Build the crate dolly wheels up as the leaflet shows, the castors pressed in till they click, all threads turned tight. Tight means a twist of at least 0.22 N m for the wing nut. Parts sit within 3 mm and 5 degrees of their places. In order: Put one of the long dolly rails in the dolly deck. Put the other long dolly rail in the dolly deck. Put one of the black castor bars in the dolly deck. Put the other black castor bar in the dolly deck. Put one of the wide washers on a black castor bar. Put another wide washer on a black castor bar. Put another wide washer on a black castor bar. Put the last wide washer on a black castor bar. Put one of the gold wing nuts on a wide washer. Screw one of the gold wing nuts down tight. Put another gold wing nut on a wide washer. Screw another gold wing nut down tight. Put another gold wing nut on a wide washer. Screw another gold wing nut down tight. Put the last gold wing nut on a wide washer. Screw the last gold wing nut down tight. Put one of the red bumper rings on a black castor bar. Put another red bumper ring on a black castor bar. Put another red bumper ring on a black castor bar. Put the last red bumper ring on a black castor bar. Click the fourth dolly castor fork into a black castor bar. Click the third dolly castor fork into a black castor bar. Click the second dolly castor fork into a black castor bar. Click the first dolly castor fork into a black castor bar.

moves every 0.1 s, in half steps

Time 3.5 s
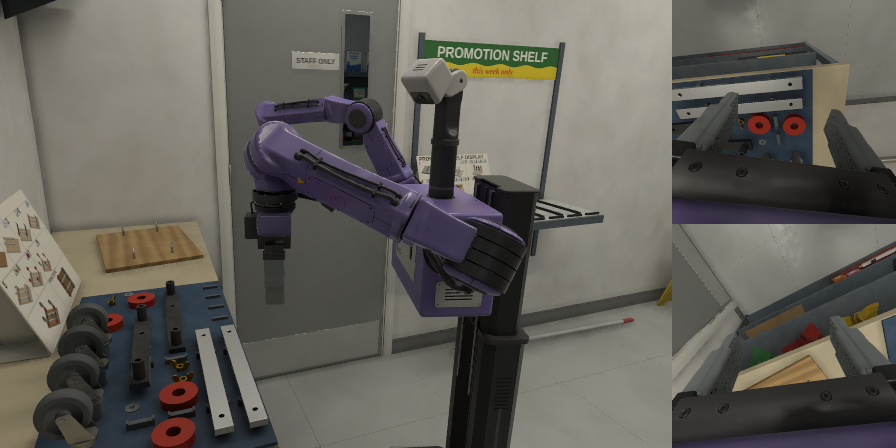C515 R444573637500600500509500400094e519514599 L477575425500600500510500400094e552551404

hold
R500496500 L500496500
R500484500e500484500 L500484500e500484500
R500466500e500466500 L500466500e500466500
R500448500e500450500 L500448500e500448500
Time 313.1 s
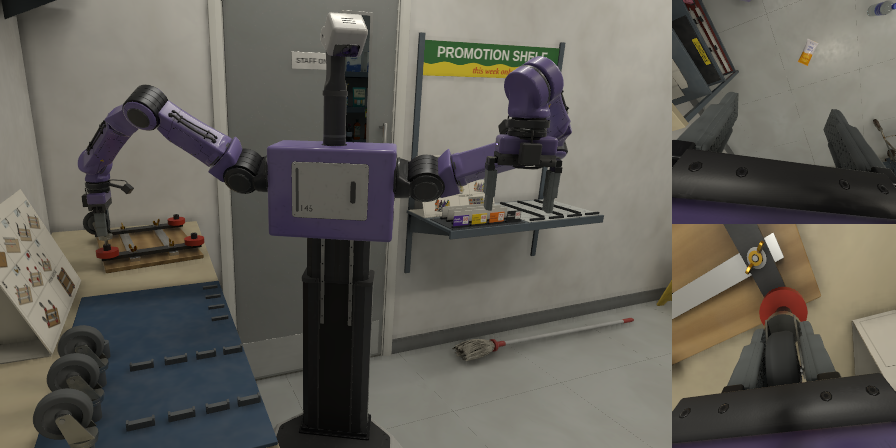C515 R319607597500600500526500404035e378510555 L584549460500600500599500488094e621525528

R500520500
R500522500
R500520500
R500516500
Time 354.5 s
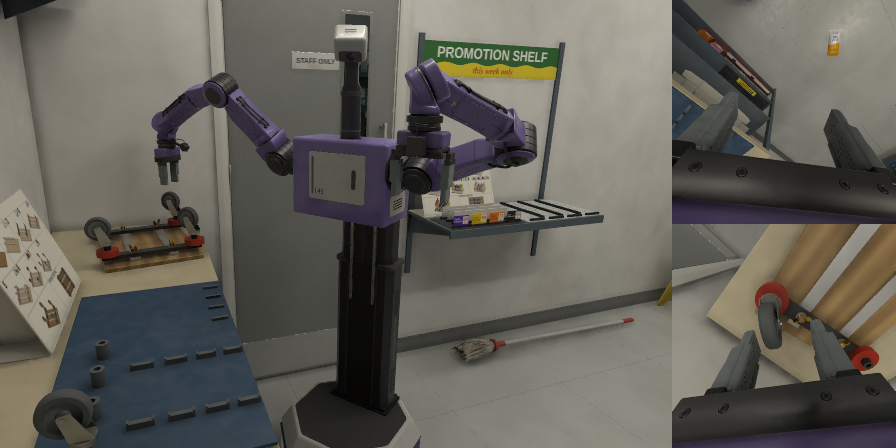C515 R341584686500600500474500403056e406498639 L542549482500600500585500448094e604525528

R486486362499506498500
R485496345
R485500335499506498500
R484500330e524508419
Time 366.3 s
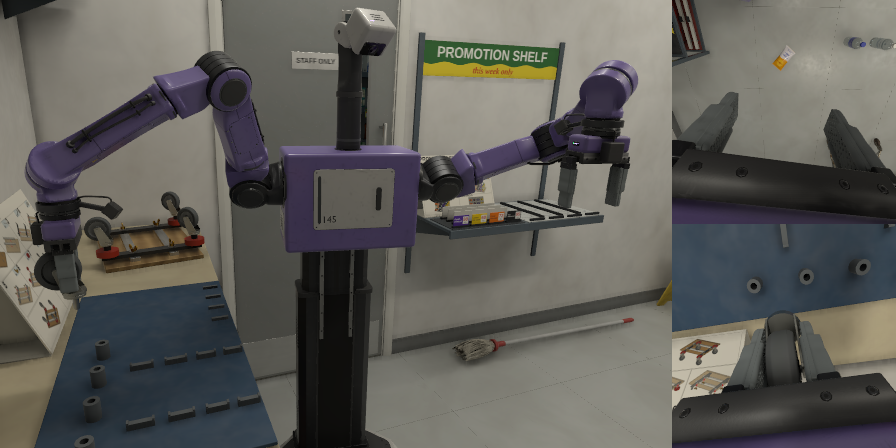C515 R379587450500600500539500408035e444494486 L622549472500600500598500521094e636525549

B493500501
B481500502
B466500502
B454500502
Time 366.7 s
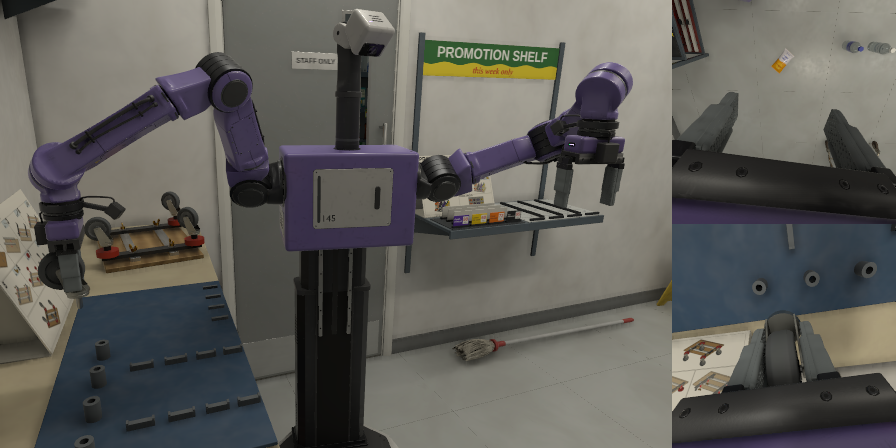C515 R378587454500600501540501408035e444494492 L622550479500600501598500522094e634525557

B445500503
B439500504
B436500505
B437500506
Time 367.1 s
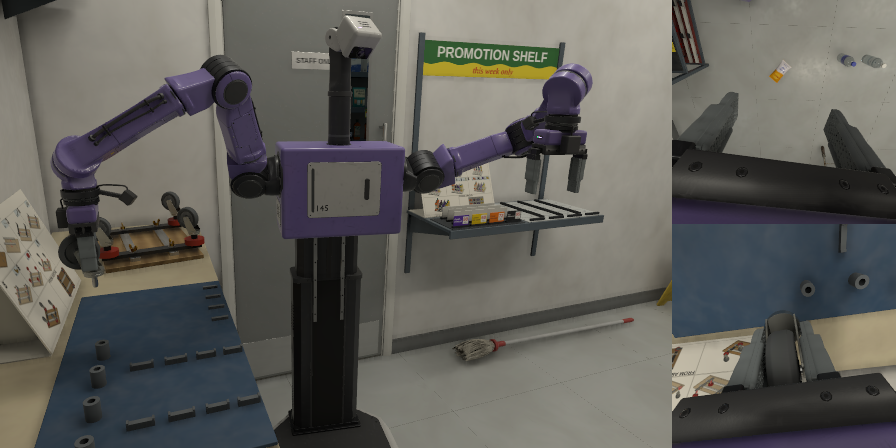C515 R374587478500600500541500409035e439494515 L617549506500600500597500523094e629525582

B442500506
R500498500 B450500505
B461500504
B475500503
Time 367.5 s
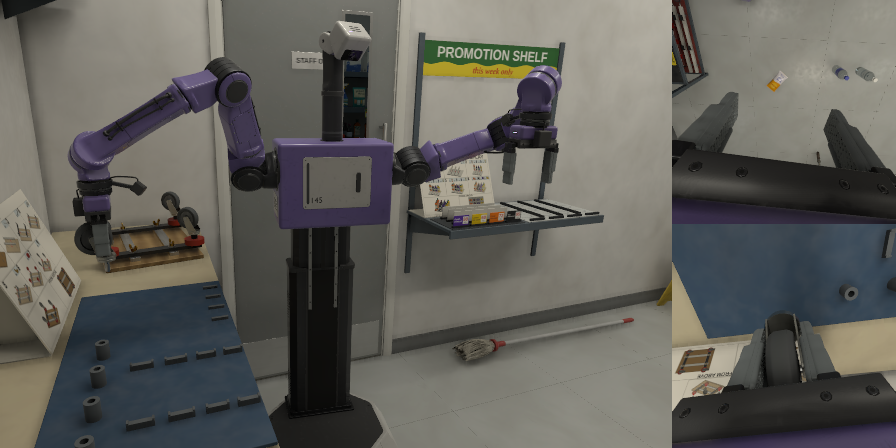C515 R371586498500600500542499409035e435494535 L613548529500600500597500524094e624525605

B489500500
B491500492
B481500479
R498498504 L498500501 B467501462
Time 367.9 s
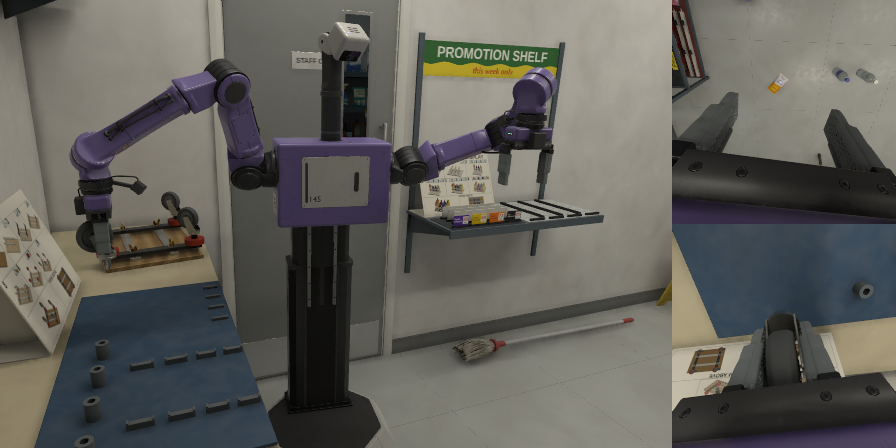C515 R367587504500600501540501409035e432494542 L611550529500600501598500522094e623525608

L493492516 B454502446
R491494520 L489490519 B444504434
R494496512 B438504428
R500498503 L500500500 B436505427
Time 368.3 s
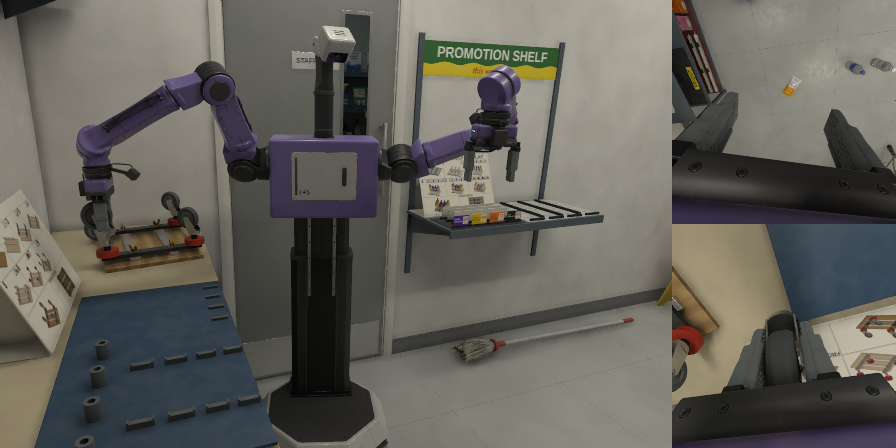C515 R345587552501600500523500403035e417494576 L589548533500600500600500504094e616525606

B438504430
B443504435
B451503445
B462502458
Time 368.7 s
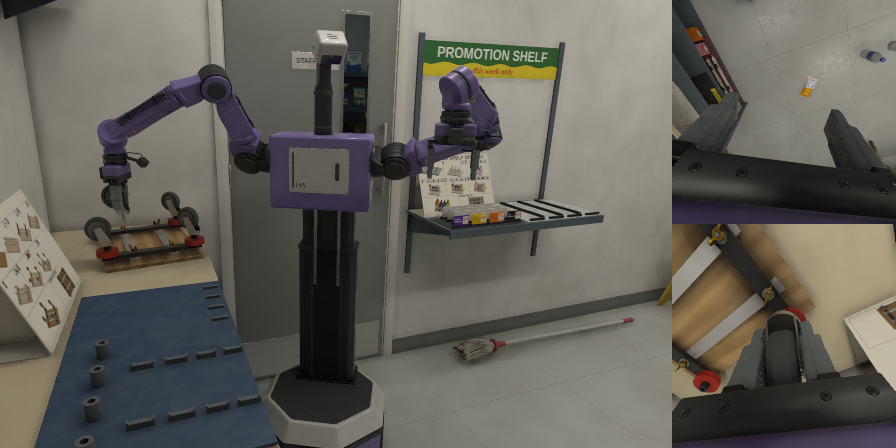C515 R333587605500600500504500400035e407494615 L569549540500600500599500485094e609525606

L502502496 B476501475
R503500487 L505504491 B490501490
L507506489
R503498487
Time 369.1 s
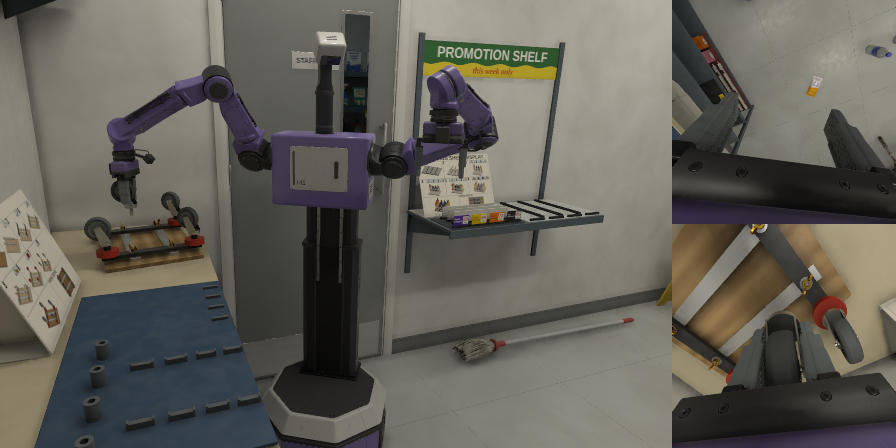C515 R332587618500600500500500400035e406494625 L565549542500600500598500481094e607525607

R502498496
hold
hold
hold
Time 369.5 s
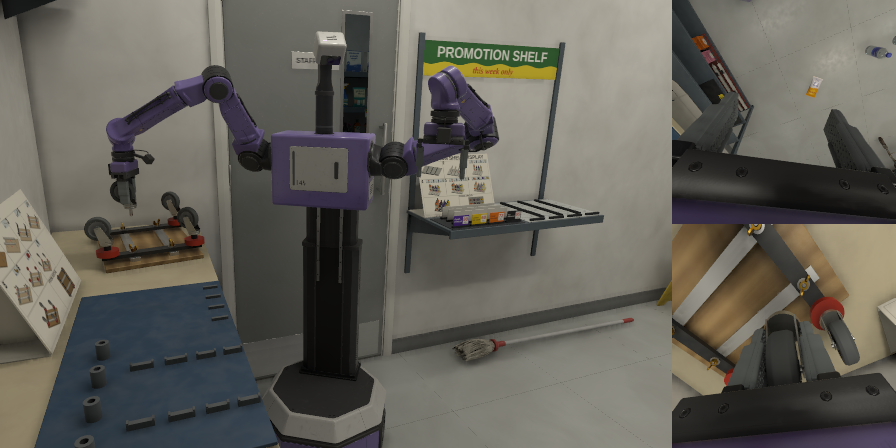C515 R332587617500600500500500400035e407494624 L565549542500600500598500481094e607525607

hold
hold
hold
hold
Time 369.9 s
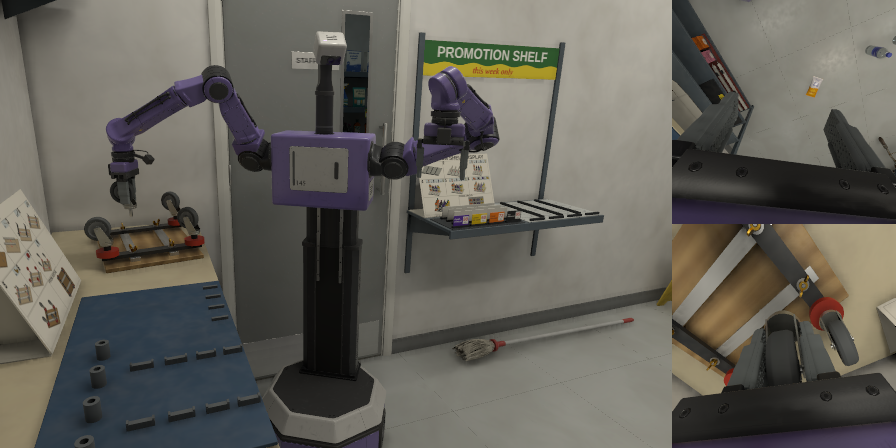C515 R332587617500600500500500400035e407494624 L565549542500600500598500481094e607525607

hold
hold
R500496500 B500500500
R494486505
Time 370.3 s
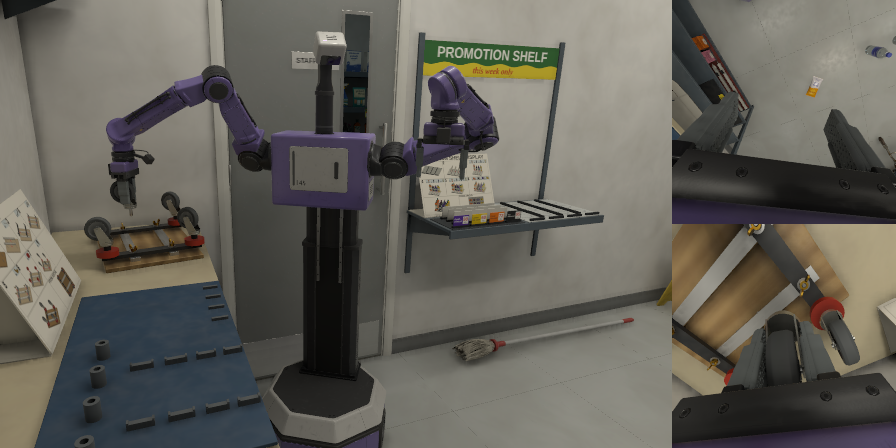C515 R332587617500600500500500400035e407494624 L565549542500600500598500481094e607525607

R483474514
R460466533
R435466550
R407472573
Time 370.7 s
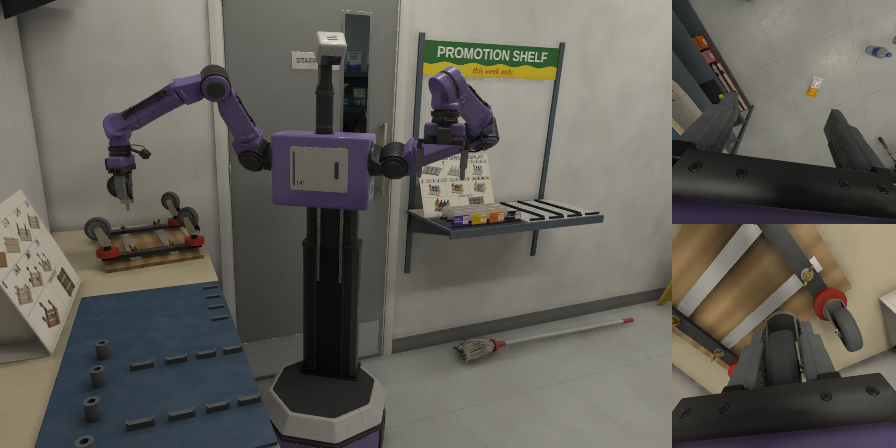C515 R327582621500600500500500400035e403493627 L565549542500600500598500480094e607525607

R387480589
R374486599e395534549
R369494606
R368502607501498502500
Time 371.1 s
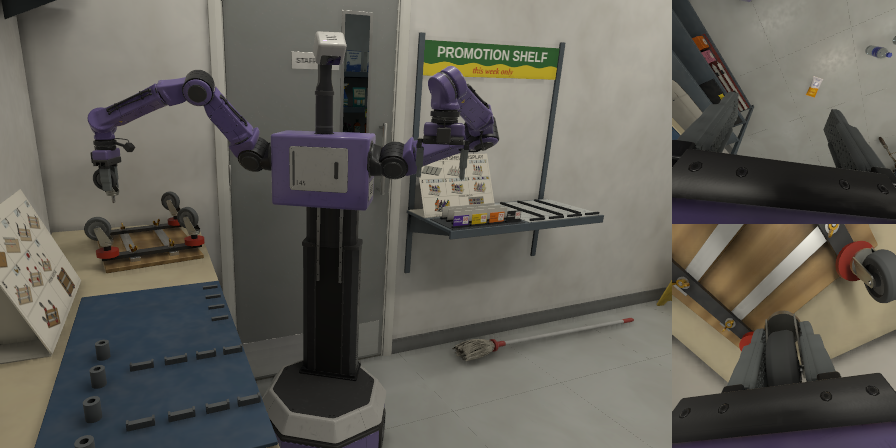C515 R308580635501600500500500400035e387498635 L565549542500600500598500480094e607525607

R369512606
R377528599
R390546589
R414564572
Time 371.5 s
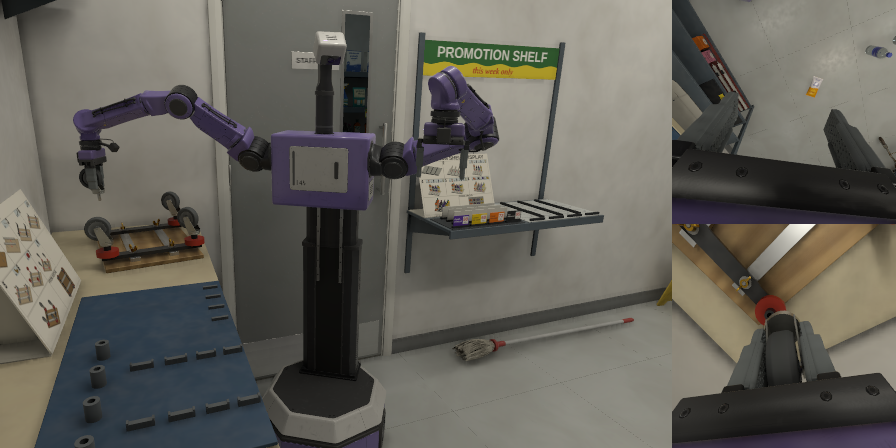C515 R289583651501600500501500400035e370510646 L565549542500600500598500480094e607525607

R441574551
R466568528
R483554511
R494532502
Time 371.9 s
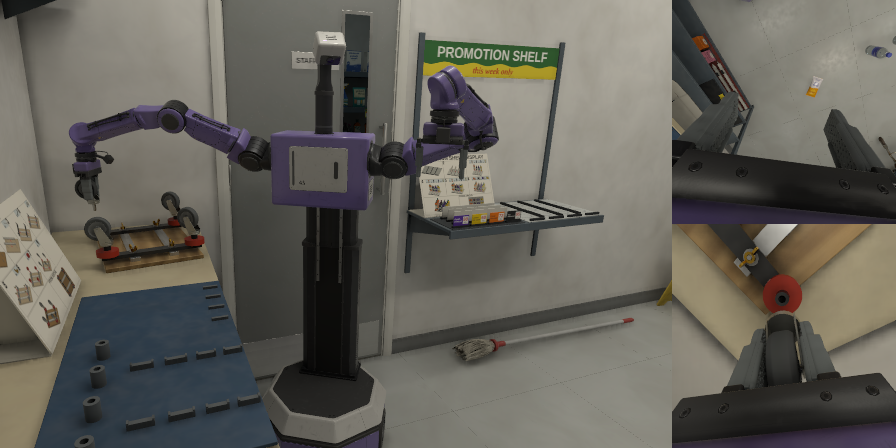C515 R281594657501600500501500400035e362521651 L565549542500600500598500480094e607525607

R500516500
R502504499
hold
hold
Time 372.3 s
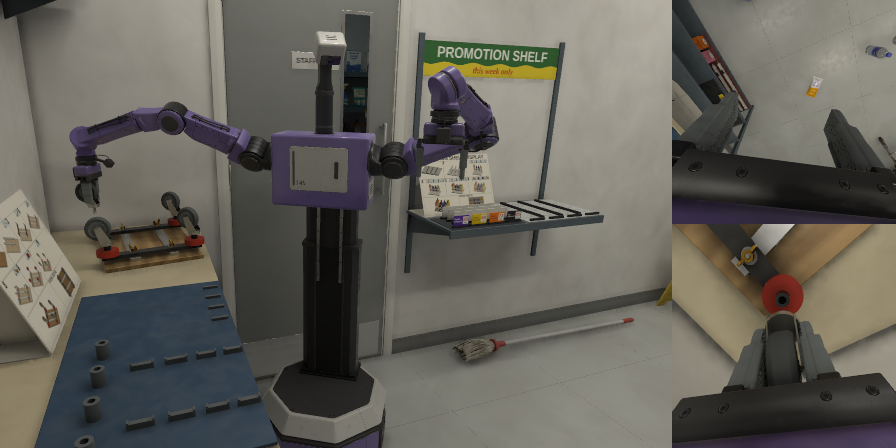C515 R280597657500600500501500400035e362522651 L565549542500600500598500480094e607525607

hold
hold
hold
R502496499
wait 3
R510510500
R518524501
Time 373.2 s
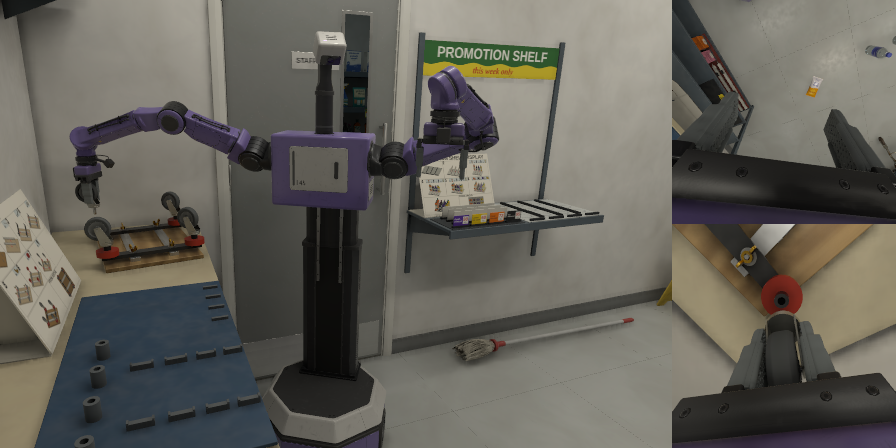C515 R281597657500600500501500400035e362521651 L565549542500600500598500480094e607525607

R521538501
R518544501
R510538500
R506530501
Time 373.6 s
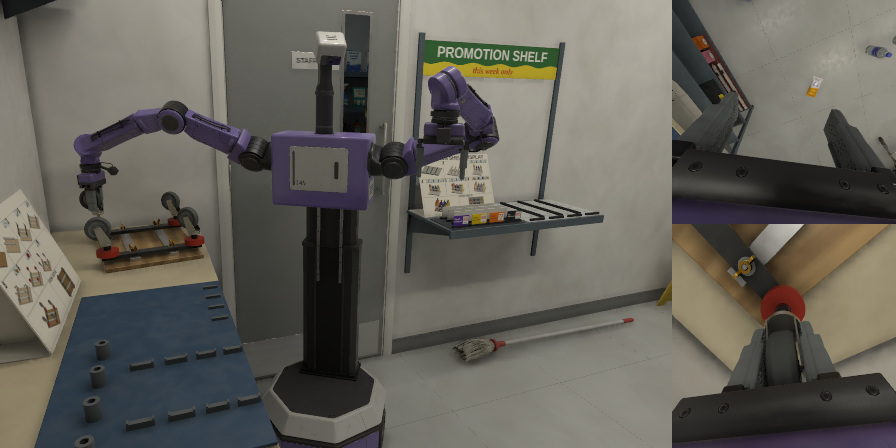C515 R284604657500600500501500400035e362521650 L565549542500600500598500481094e607525607

R501522502
R501518502e497510493
hold
hold
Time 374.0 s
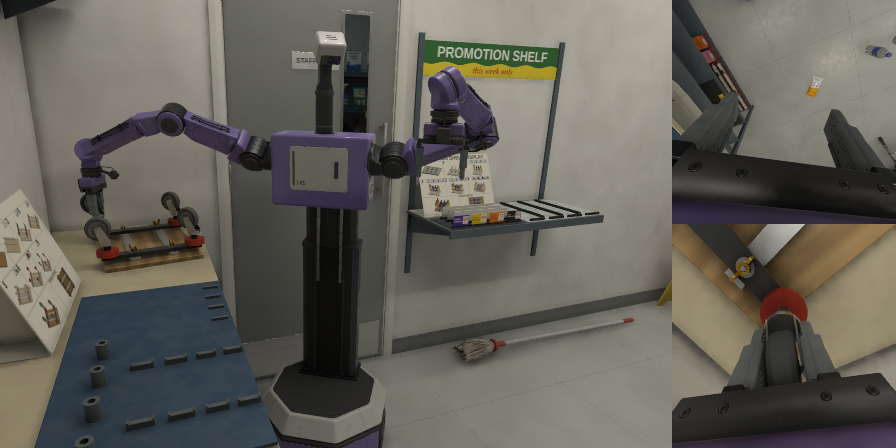C515 R284607657500600500501500400035e362523649 L565549542500600500598500481094e607525607

hold
hold
R500504500
R502512499
R502518499
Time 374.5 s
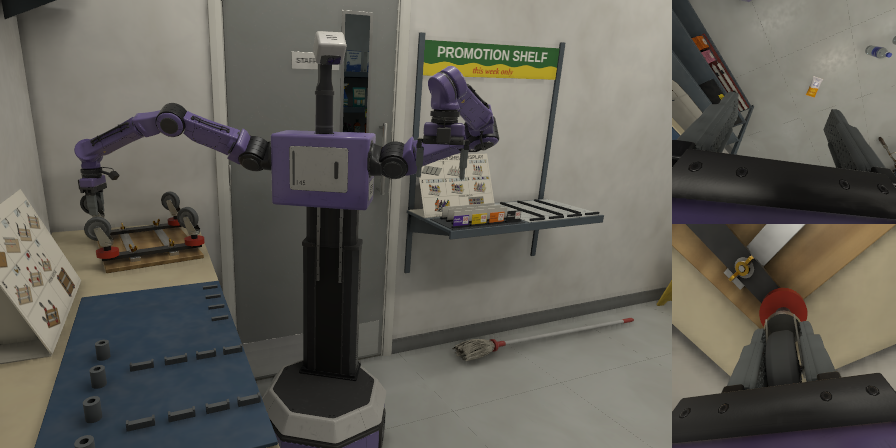C515 R284608657500600500501500400035e362523649 L565549542500600500598500481094e607525607

R500522500
R500520500
R500516500
R503512500
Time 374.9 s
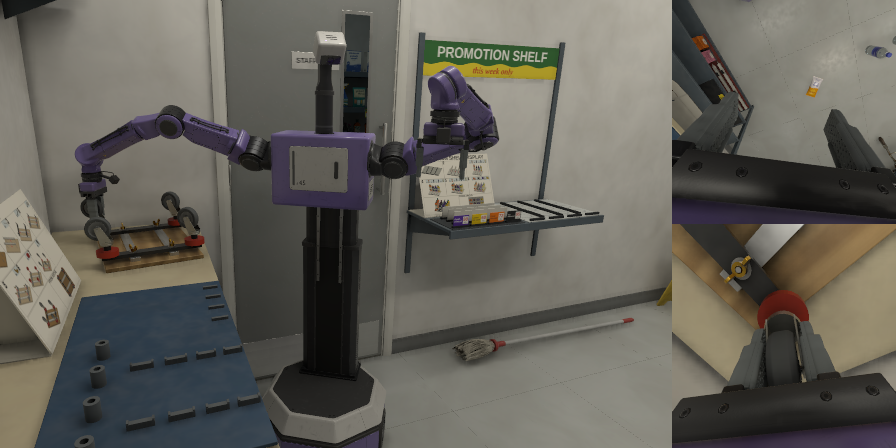C515 R284611657500600500501500400035e361525649 L565549542500600500598500480094e607525607

R502512499
R502514499
R500518500
R500520500
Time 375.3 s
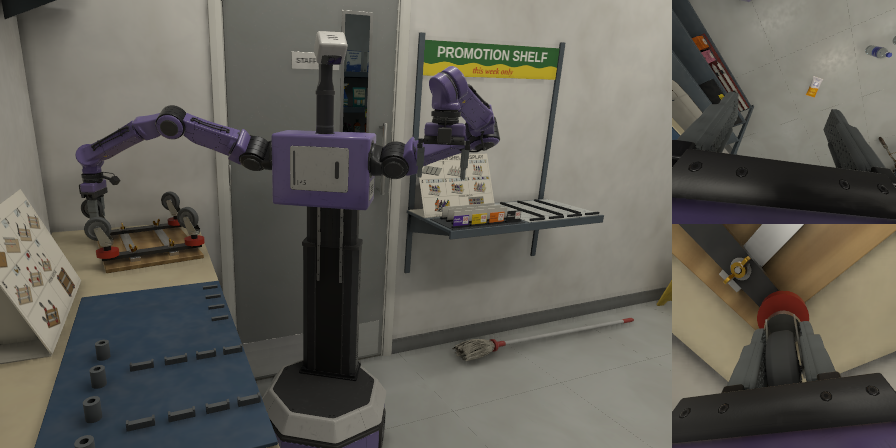C515 R284612657500600501501501400035e361525649 L566549542500600500598500480094e607525607

R500524500
hold
hold
R500514500
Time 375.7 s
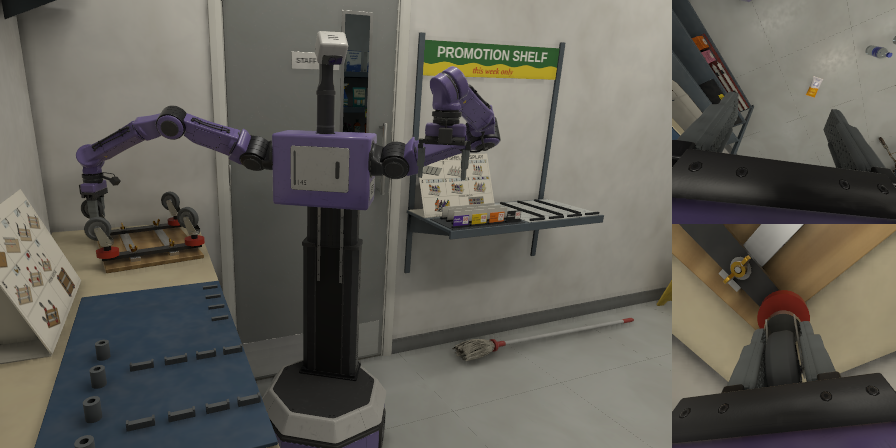C515 R284612657499600500501500400035e360526649 L566549542500600500598500480094e607525607

R501504502
R500496500
R500490500
hold
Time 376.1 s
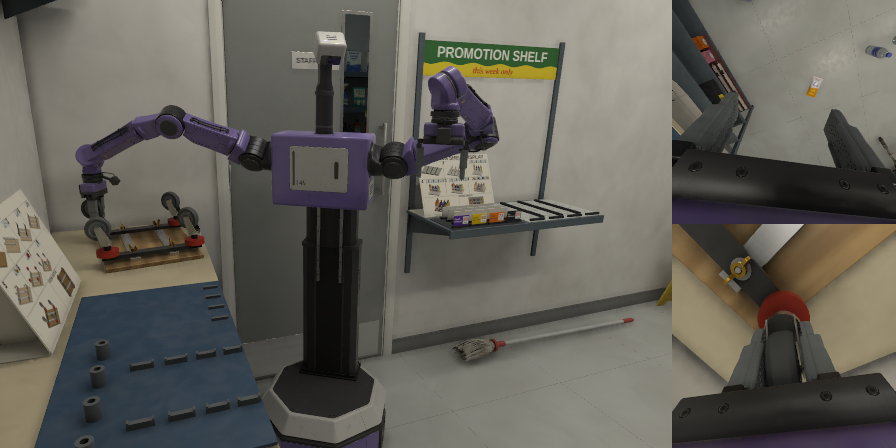C515 R284612657500600500501500400035e361525649 L565549542500600500598500481094e607525607

R500488500
hold
hold
R500490500498500501521
hold
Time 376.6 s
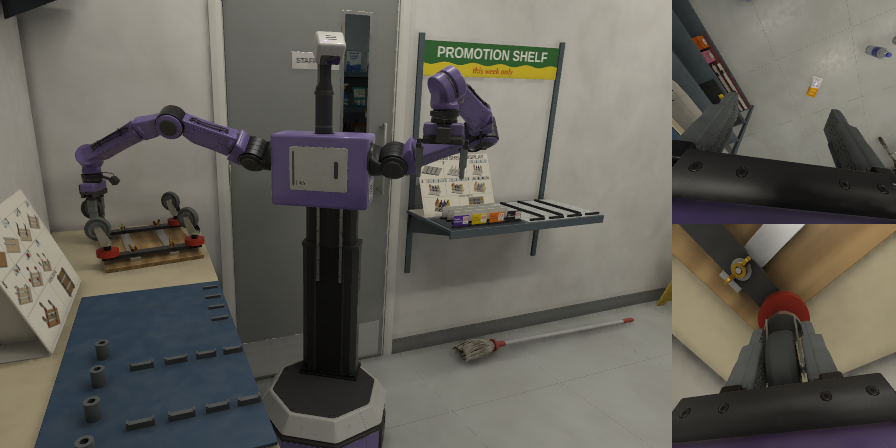C515 R284612657501600500501500400037e361524649 L565549542500600500598500481094e607525607

hold
hold
R499500498
R499488498
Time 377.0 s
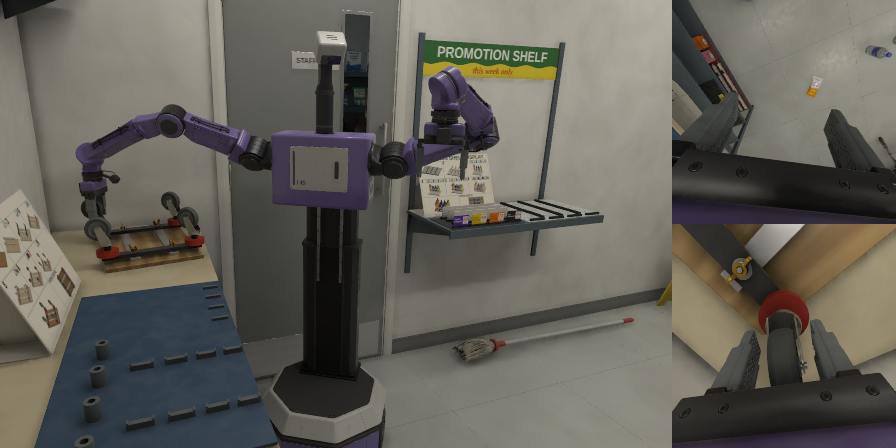C515 R284611657500600500501500400056e361524649 L565549542500600500598500481094e607525607

R500470500
R503444500
R503420500
R506394501
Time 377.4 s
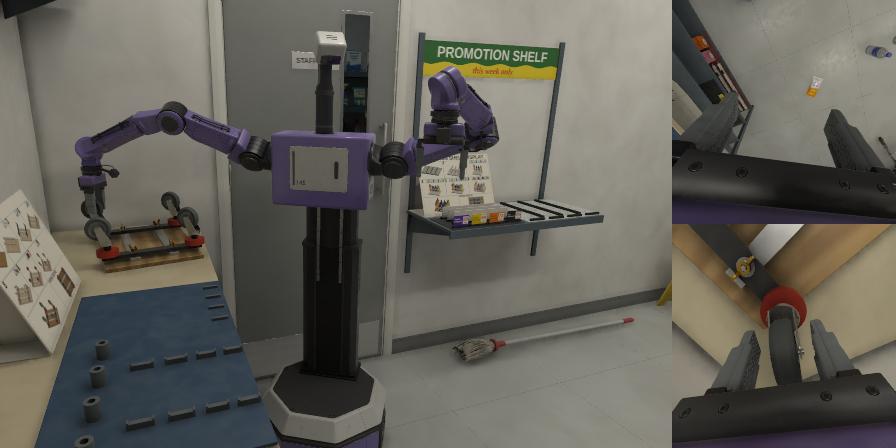C515 R284606657500600500501500400056e363521649 L565549542500600500598500480094e607525607

R511376501502500499514
R525374503
R541386503
R561414502
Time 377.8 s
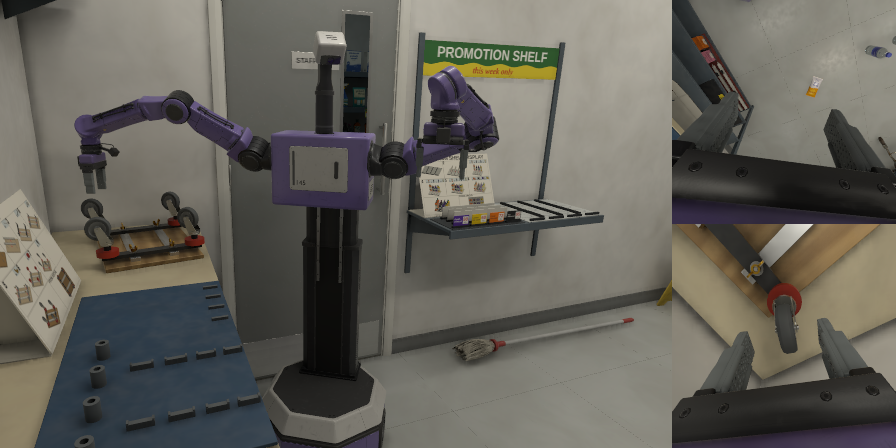C515 R287585657500600500501500400070e368511649 L565549542500600500598500481094e607525607

R577444502500500500500e568430473
R585472503
R588490504
R575502504
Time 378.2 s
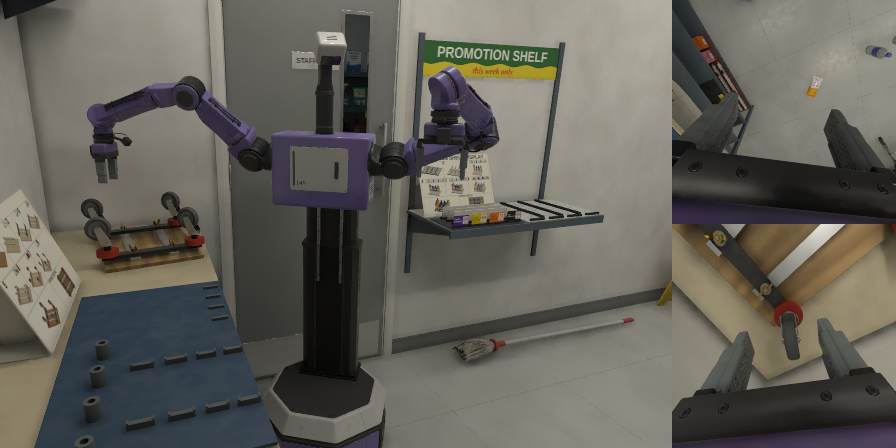C515 R299578658499600500501500400070e379500645 L565549542500600500598500481094e607525607

R557510503
R532510502
hold
hold
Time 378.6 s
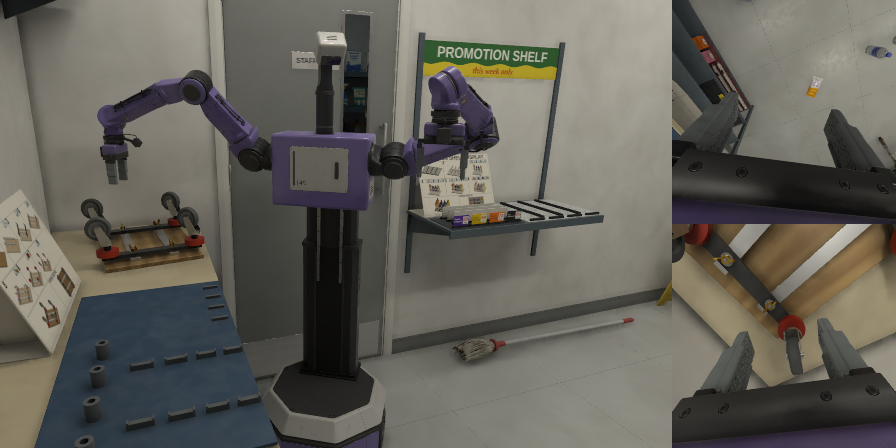C515 R306579658500600500501500400070e384497643 L565549542500600500598500480094e607525607

hold
hold
hold
hold
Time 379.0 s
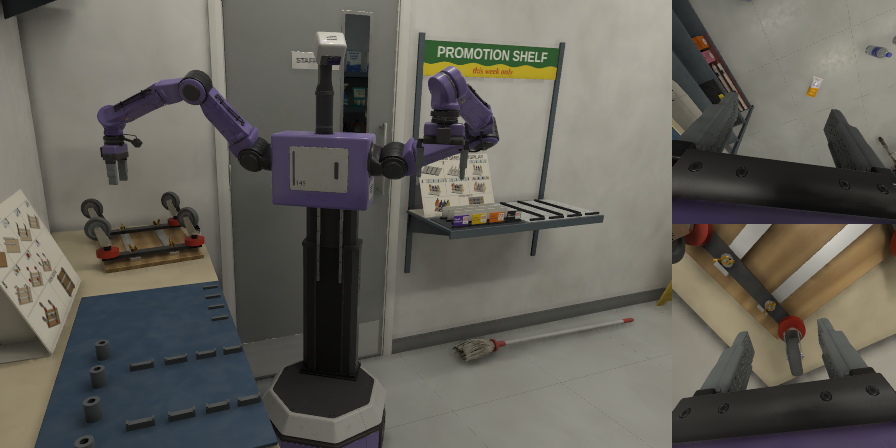C515 R306579658500600500501500400070e384497643 L565549542500600500598500480094e607525607

hold
hold
hold
hold
